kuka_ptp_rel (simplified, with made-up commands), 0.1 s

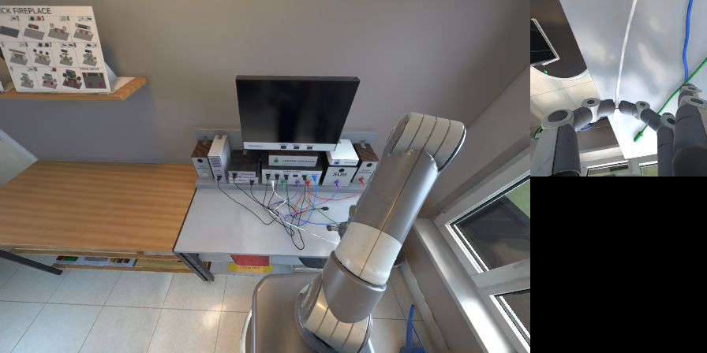R joints 35 40 -4 133 -14 5 -4, 347 -246 47, 0 -8 -100, 93 -37 3, 4, tips 0 -17 159, 30 108 171, 0 10 161, -30 94 176. Torso joints 812. Base. Camera 19 153 921, 68 -3 -74, -4 -100 0

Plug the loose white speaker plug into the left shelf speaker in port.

PTP_REL {A1 -1.13, A2 -1.64, A3 0.10, A4 0.95, A5 -0.85, A6 0.96, A7 -0.78}
GRIP(0.0)
